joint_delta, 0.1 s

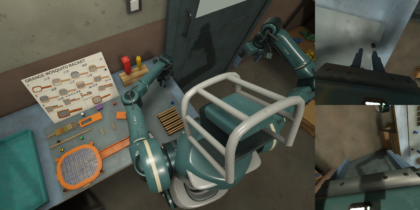R joints 126 74 -99 103 -74 113 -149, 382 -398 325, 0 0 -100, 0 100 0, 110. L joints 78 1 -83 56 -103 90 64, 542 -20 76, -1 0 -100, 16 -99 0, 28. Torso joints 379. Base. Camera -31 244 989, 42 -17 -89, -32 -95 3

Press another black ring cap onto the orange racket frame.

R500500500501501500501500 L492453494423491473478500 B500500500
